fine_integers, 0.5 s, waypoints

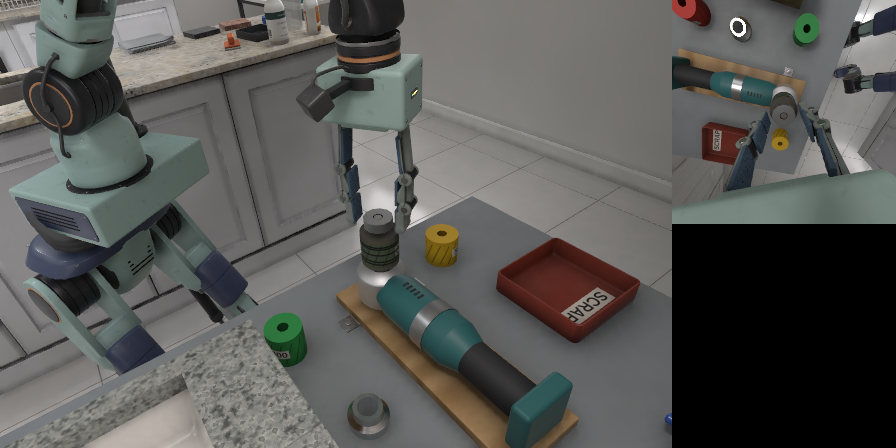R 554 -16 166, -1 1 -100, -100 3 1, 52. Base. Camera 742 -441 476, -42 71 -57, 89 44 -11
55374,-1612,16629,21910,-22471,-176,5244,0,0,0

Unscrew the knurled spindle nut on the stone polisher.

55378,-1633,16624,6868,-30584,-231,5248,-8,-11,0
